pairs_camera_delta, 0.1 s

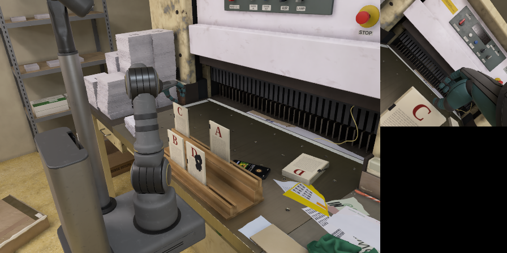R -47 -122 1295, 47 64 61, 69 -70 21, 24, tips 13 21 104, 18 58 105, 4 58 105. Base. Camera 1565, -6 -90 -42

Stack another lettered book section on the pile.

position x=+1 y=+9 z=+4 thumb thumb_x=+0 thumb_y=+1 thumb_z=+0 index index_x=+0 index_y=+0 index_z=+0 middle middle_x=+0 middle_y=+0 middle_z=+0 | base forward=+0 left=+0 turn_left=+0.0
